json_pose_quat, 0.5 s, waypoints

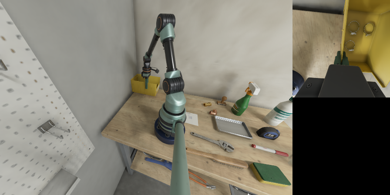R 248 -305 85, 0 0 -100, 0 -100 0, 3. Camera 9 378 521, 27 -75 -60, -94 -34 0
{"arm": {"position": [0.248, -0.305, 0.085], "rotation": [0.001, 1.000, -0.001, 0.001], "gripper": 0.003}}

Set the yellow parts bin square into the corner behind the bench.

{"arm": {"position": [0.248, -0.307, 0.083], "rotation": [0.003, 1.000, -0.001, 0.003], "gripper": 0.028}}
